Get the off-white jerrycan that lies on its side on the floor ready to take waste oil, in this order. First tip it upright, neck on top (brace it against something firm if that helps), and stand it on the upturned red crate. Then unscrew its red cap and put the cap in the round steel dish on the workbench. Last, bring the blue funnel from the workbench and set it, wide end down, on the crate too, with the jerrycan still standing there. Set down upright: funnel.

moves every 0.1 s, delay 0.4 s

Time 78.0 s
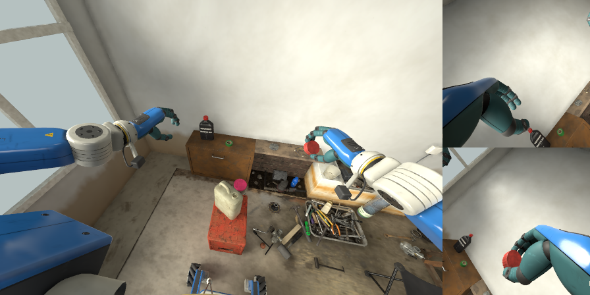C545 R570583335488579560485439577035t515522624i521571625m504572625e628590225 L459578351530579554462562431033t515477624i521429625m504429625e371529263 E509544

R500477499e499479500 L500478499e500479500
R500477499e500479500 L500477499e500479500
R500478499e500479500 L500477499e500479500
R500481499e499481499 L500481498e499481501
R500485499t502522494m501491496e498484497 L500485499e499485502
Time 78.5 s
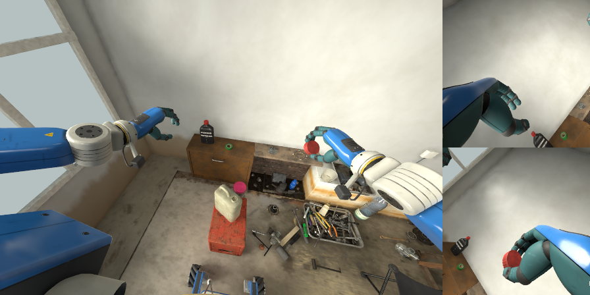C545 R570583335488579560485439577035t515522624i521571625m504572625e628590225 L459578351530579554462562431033t515477624i521429625m504429625e371529263 E509544

R500489499e498489498 L500489499e499490502
Re499495499
hold
hold
hold
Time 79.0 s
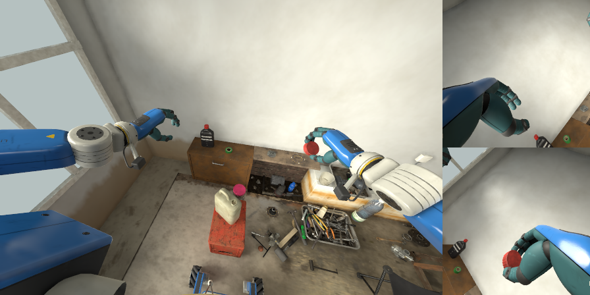C545 R570585335488579560485438577035t515521624i521571625m504572625e627591224 L459579351530579554462562431033t515477624i521429625m504429625e371529263 E509544

hold
B497498497
B489493489
B479486479
B468479469
B460473460
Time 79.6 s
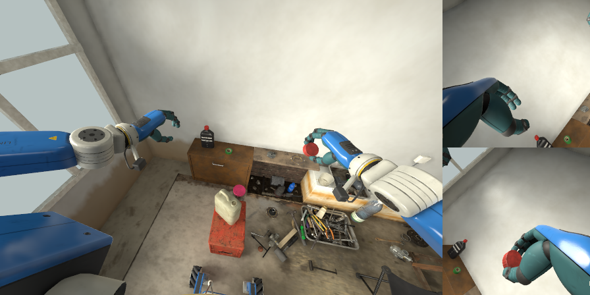C545 R570585335488579560485439577035t515521624i521571625m504572624e627591224 L459580351530579554462562431033t515477624i521429625m504429625e371530263 E509544

B452469453
B447467448
B443465444
B442465443
B443465444
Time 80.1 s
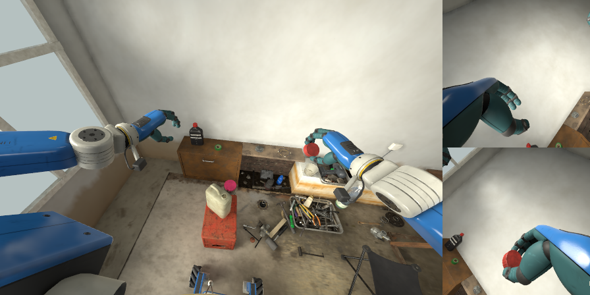C545 R571585334489579560485439578035t515521624i521571625m504572624e629591222 L460581351530579554462562431033t515477624i521429625m504429625e373530262 E509544

B447467447
B452470452
B458474458
B466479466
B476484475
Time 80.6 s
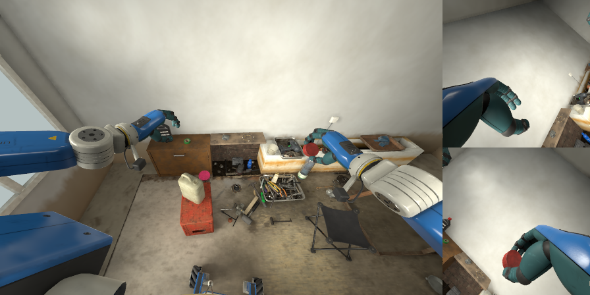C545 R570585335488579560485438577035t515521624i521571625m504572624e626591224 L459580351530579554462562431033t515477624i521429625m504429625e370530263 E509544

B487491486
B496496493
B502496493
B505493486
Rt501523494m501492498 B506488477
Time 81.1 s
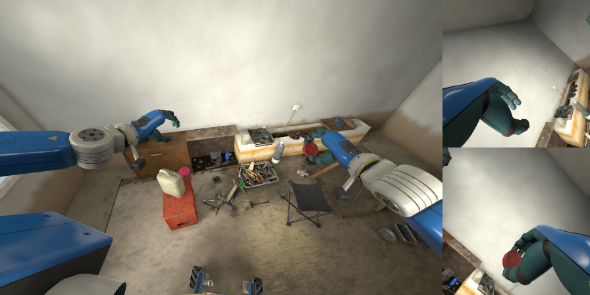C544 R570585335488579561485438577035t515521624i521571625m504572624e625592226 L459580352529579554462562431033t515477624i521429625m504429625e369530265 E509544

B507483468
B509478459
B510474451
B512471444
B513468438
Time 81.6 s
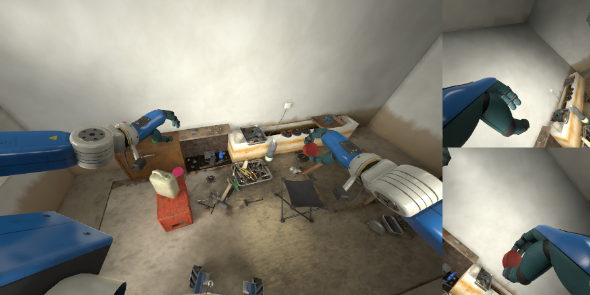C545 R571585335489579560485439578035t515521624i521571625m504572624e629591224 L460581351530579554462562431033t515477624i521429625m504429625e373530263 E509544

B514465432
B514463427
B515461423
B516458418
B517455415
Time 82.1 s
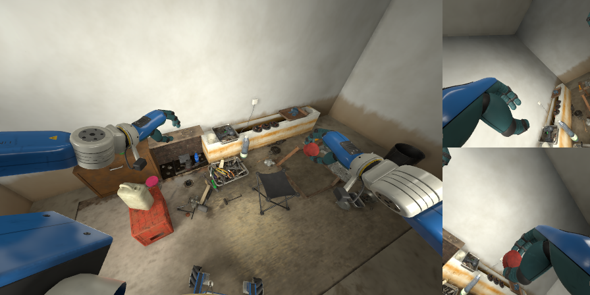C545 R571585335488579560485439577035t515521624i521571625m504572625e628591223 L460580351530579554462562431033t515477624i521429625m504429625e372530263 E509544

B517455413
B517455413
B517456415
B517456415
B516457417
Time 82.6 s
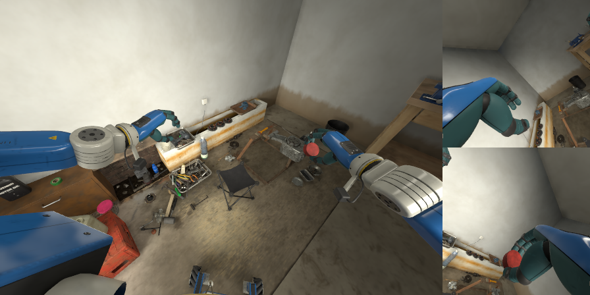C545 R571585335488579560485439577035t515521624i521571625m504572625e628591223 L460580351530579554462562431033t515477624i521429625m504429625e372530263 E509544

B515458420
B515460423
B515463428
B513467435
B512469441
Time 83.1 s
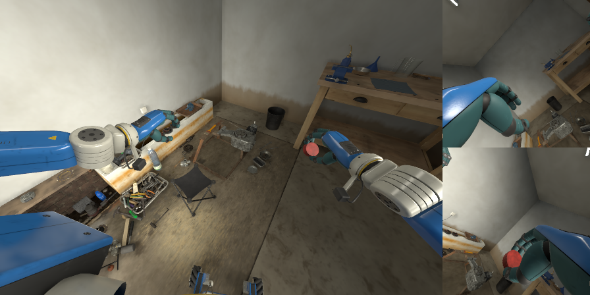C545 R570585335488579560485439577035t515521624i521571625m504572625e627591224 L459580351530579554462561431033t515477624i521429625m504429625e371530263 E509544

B511473448
B510477455
B508481462
B506486471
B504490480
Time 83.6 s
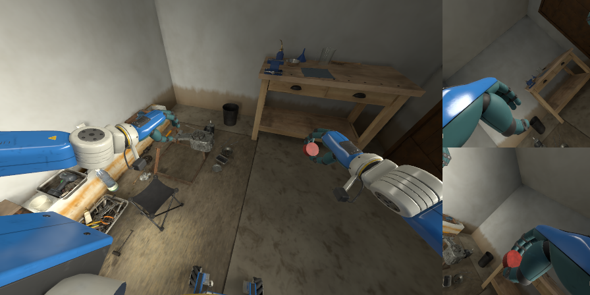C545 R570586335488579560485439577035t515521624i521571625m504572625e626591224 L459580351530579554462561431033t515477624i521429625m504429625e370530263 E509544

B503494488
hold
hold
hold
Rt502523494
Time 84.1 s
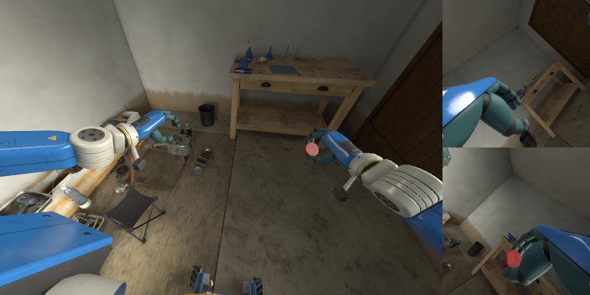C545 R570586335488579560485438577035t515521624i521571625m504572625e626591224 L459580351530579554462561431033t515477624i521429625m504429625e370530263 E509544

hold
hold
E494495
E479480
E464465
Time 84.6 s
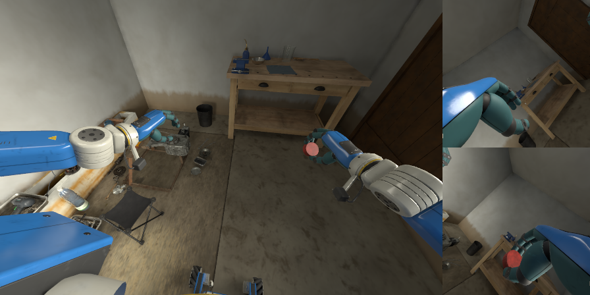C545 R571585335488579560485439577035t515521624i521571625m504572625e627591224 L459580351530579554462562431033t515477624i521429625m504429625e371530263 E509544

E462462
hold
hold
hold
hold
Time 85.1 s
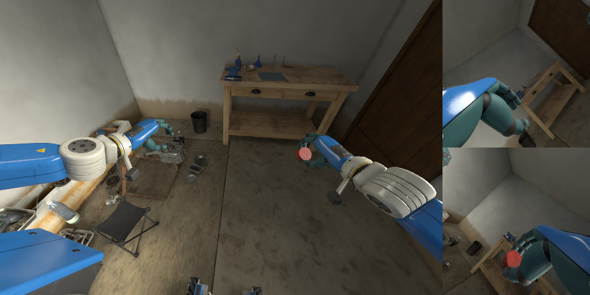C541 R564587338485579559480439576035t515521624i521571625m504572625e627593231 L452581348526579556466562429033t515477624i521429625m504429625e369531255 E505541

hold
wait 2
B501500500
B504500500
B509499500
B515499500
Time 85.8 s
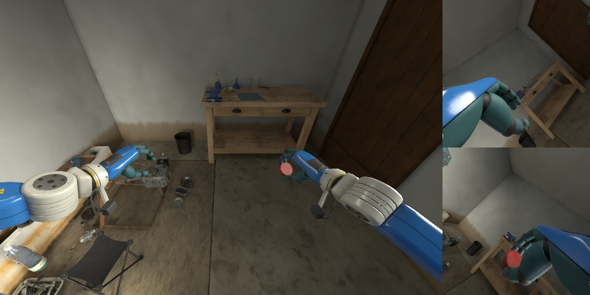C536 R553589343479579558473439574035t515521624i521571625m504572625e626595242 L441583342521579558473562426033t515477624i521429625m504429625e367533242 E500535

B520498500
B525498500
B530497501
B536497501
B540497500
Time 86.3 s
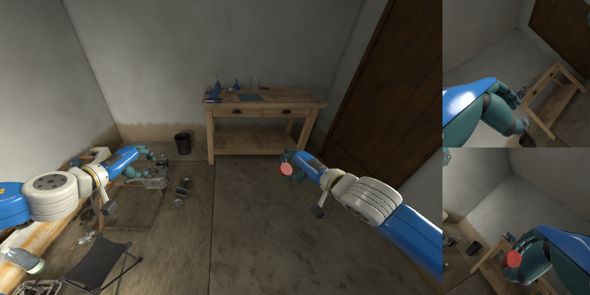C536 R553589343479579558473438574035t515521624i521571625m504572625e626595242 L441583342521579558473562426033t515477624i521429625m504429625e367534241 E500535

B544497500
B549496501
B553495501
B556495501
B560495501
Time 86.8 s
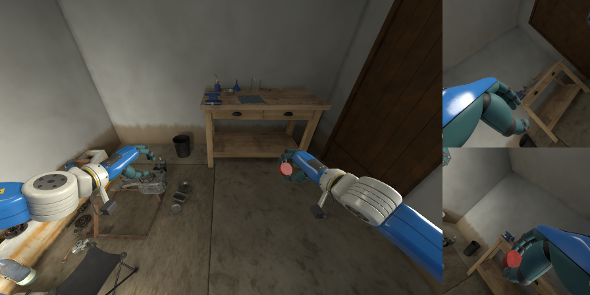C536 R553589343479579558473438574035t515521624i521571625m504572625e626595241 L441583342521579558473562426033t515477624i521429625m504429625e367534240 E500535

B563495501
B567495500
B569495500
B572494501
B573494501
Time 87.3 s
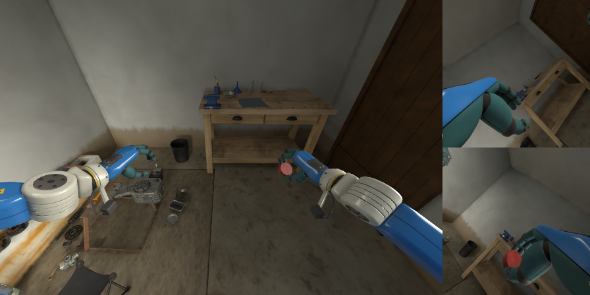C536 R553589343479579558473438574035t515521624i521571625m504572625e626595239 L441583342521579558473562426033t515477624i521429625m504429625e367534239 E500535

B575493501
B576494501
B577494501
B577494501
B578493501
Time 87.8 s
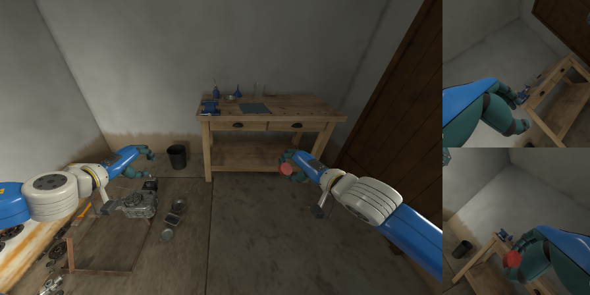C536 R553589343479579558473439574035t515521624i521571625m504572625e626595238 L441583342521579558473562426033t515477624i521429625m504429625e367533238 E500535

B579493501
B577494501
B575494501
B574494501
B573494501
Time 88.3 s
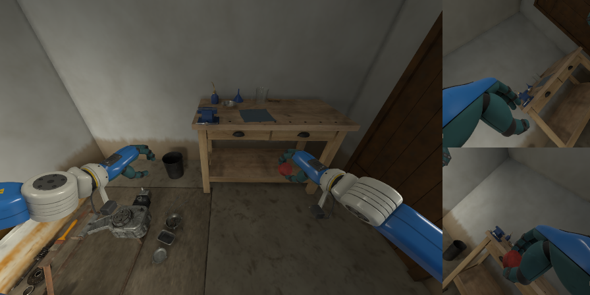C536 R553589343479579558473438574035t515521624i521571625m504572625e626595238 L441583342521579558473562426033t515477624i521429625m504429625e367533238 E500535

B571494501
B568494501
B567494501
B564495501
B560495501
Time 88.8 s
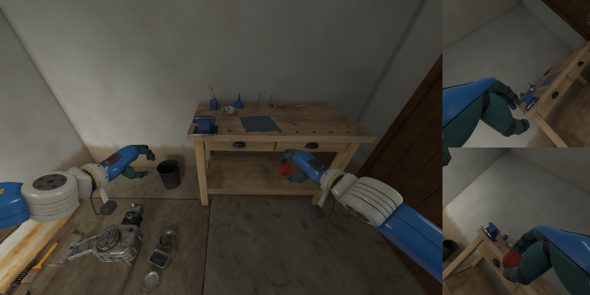C536 R553589343479579558473439574035t515521624i521571625m504572625e626595238 L441583342521579558473562426033t515477624i521429625m504429625e367533238 E500535

B555496501
B553496500
B548496500
B544496501
B539497501
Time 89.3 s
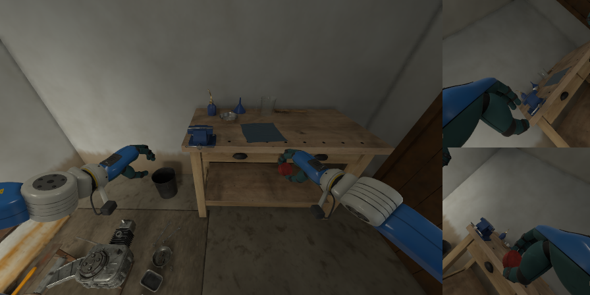C536 R553589343479579558473439574035t515521624i521571625m504572625e626595238 L441584342521579558473561426033t515477624i521429625m504429625e367533238 E500535

B535497500
B530497500
B524498500
B519499500
B514499500
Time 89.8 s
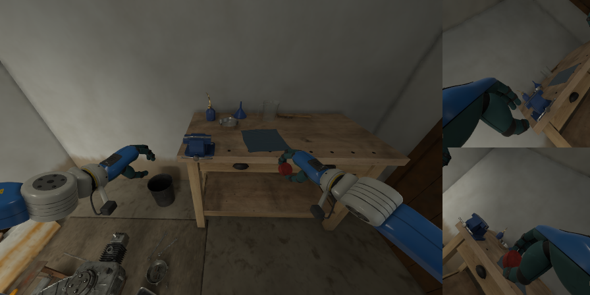C536 R553589343479579558473439574035t515521624i521571625m504572625e626595240 L441583342521579558473561426033t515477624i521429625m504429625e367533239 E500535

B509499500
hold
hold
hold
hold
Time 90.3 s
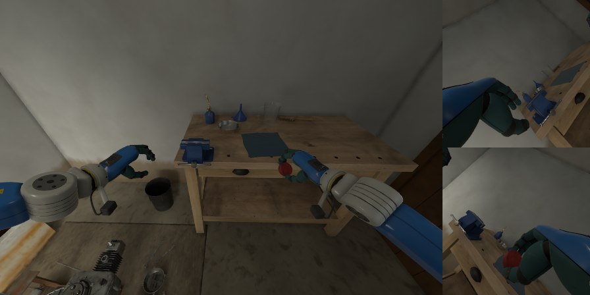C536 R553589343479579558473439574035t515521624i521571625m504572625e626595241 L441583342521579558473561426033t515477624i521429625m504429625e367533240 E500535

hold
Rt503523494m500492498
hold
hold
hold
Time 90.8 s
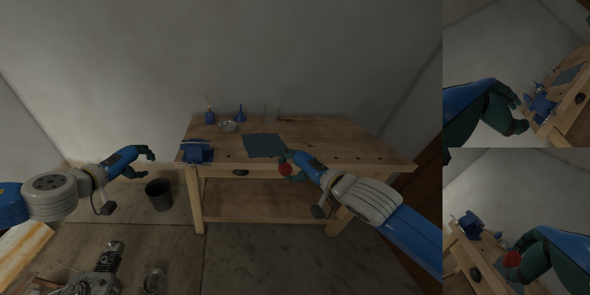C536 R553589343479579558473438574035t515521624i521571625m504572625e626595242 L441583342521579558473562426033t515477624i521429625m504429625e367533242 E500535

B502500500
B508500500
B518501500
B527502499
B537502499
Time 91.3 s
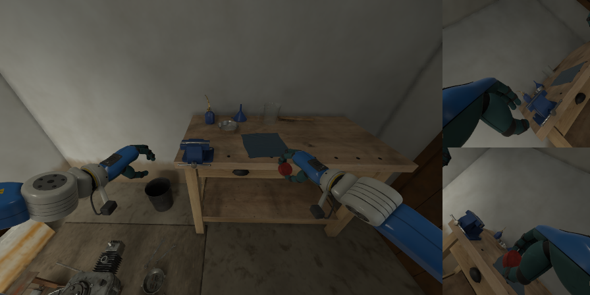C536 R553589343479579558473438574035t516522624i521571625m503572625e626595242 L441583342521579558473562426033t515477624i521429625m504429625e367533242 E500535

B545502499
B552502499
Rt501523494 B558503498
B563503498
B568503498
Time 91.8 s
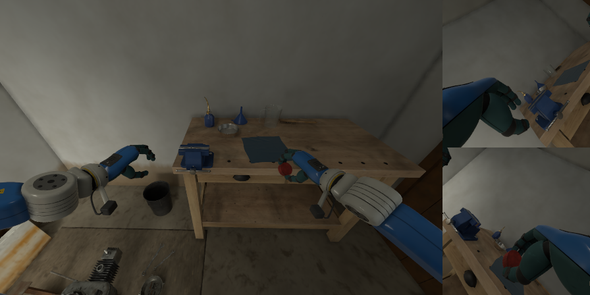C536 R553589343479579558473438574035t516522624i521571625m503572625e626595241 L441583342521579558473562426033t515477624i521429625m504429625e367534240 E500535

B572503499
B572504499
B573504498
B571504498
B568503498
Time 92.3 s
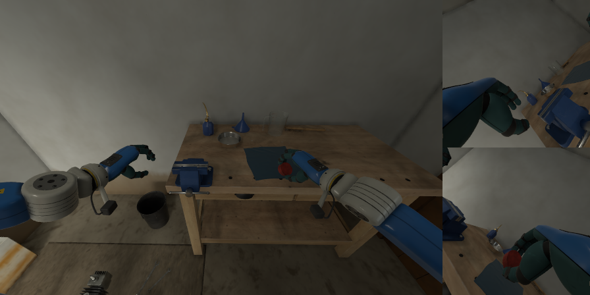C536 R553589343479579558473438574035t516522624i521571625m503572625e626595239 L441583342521579558473562426033t515477624i521429625m504429625e367534238 E500535

Rt500523494i500485496 B565503498
B560503498
B555503499
B547502499
B540502499
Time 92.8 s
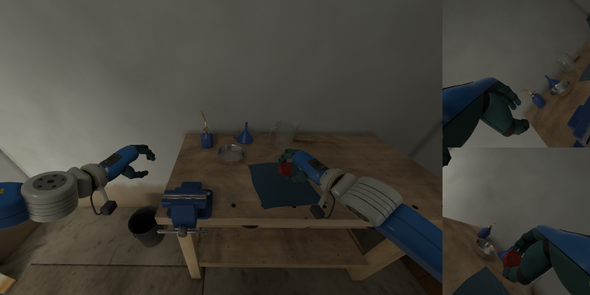C536 R553589343479579558473439574035t516522624i521571625m503572625e626595239 L441584342521579558473562426033t515477624i521429625m504429625e367533238 E500535

B531502499
B522501500
B512500500
hold
hold
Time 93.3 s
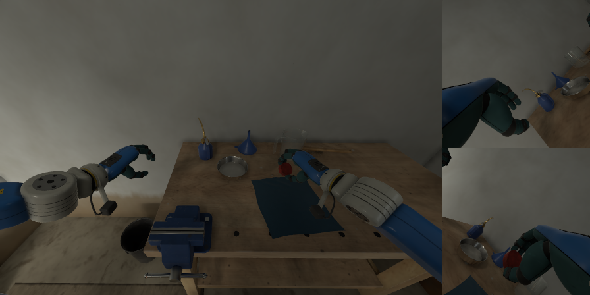C536 R553589343479579558473439574035t514522624i522570625m504573625e626595239 L441584342521579558473561426033t515477624i521429625m504429625e367533239 E500536

hold
hold
hold
R484506516495501499500t503522495
R467512529491502497500
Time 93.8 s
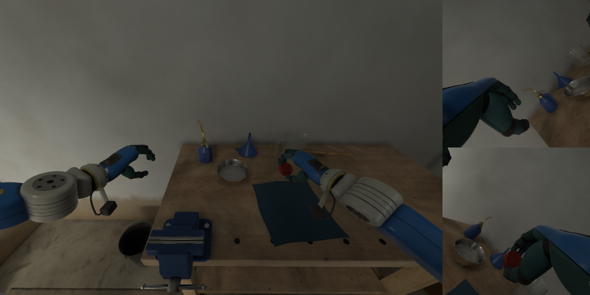C536 R553589343479579558473438574035t514522624i523570625m504573625e626595242 L441583342521579558473562426033t515477624i521429625m504429625e367533242 E500535

R456515538489503496500t504524493i498485496m501491497
R456516539488503496500t504528491i498483495m501490497
R457515538488502496500t504531490i498481494m501489497
R457514536488502496500t503532490i498479494m501488497
R458515535489503496500
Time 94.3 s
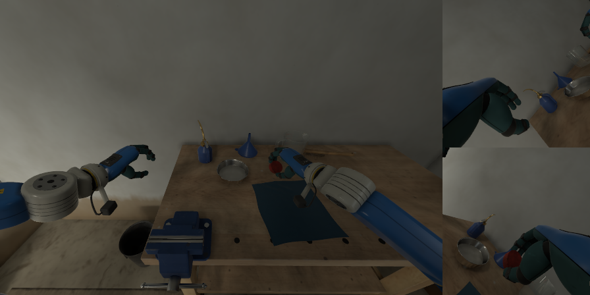C536 R545592351482584552473445579035t515522624i523570625m504573625e622597254 L441583342521579558473562426033t515477624i521429625m504429625e367533242 E500535

R461517535490503497500t502532489i499481494m501484495
R468523532491502498500t500510496i500494499m500492498
R476529528494501498500t498482506i501511504m500506503
R486528519497501499500
R496516509m500507503
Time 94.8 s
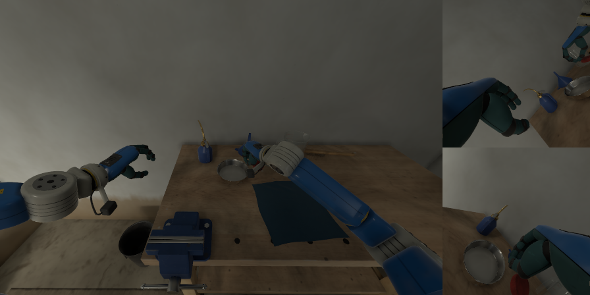C536 R524601369490594534474465590000t517545618i520555621m504563622e601598285 L441583342521579558473562426033t515477624i521429625m504429625e367533241 E500535

Ri500504501
hold
hold
hold
hold
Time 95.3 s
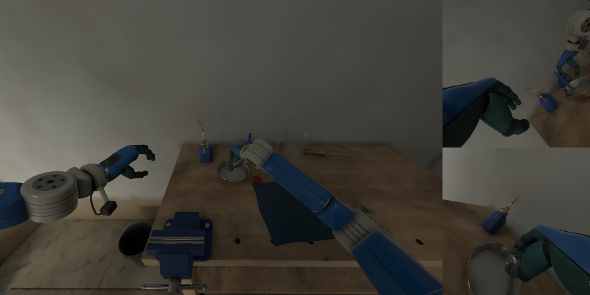C536 R515613379493596526475473593022t515529624i521565625m504566625e588599294 L441584342521579558473562426033t515477624i521429625m504429625e368533241 E500535

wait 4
R512499497497506500500t500492500i500507500m500507500
R524499495493511500500t500483500i500517500m500517500
R531499494491515499500
R531499494492515499500
R531499494492515499500
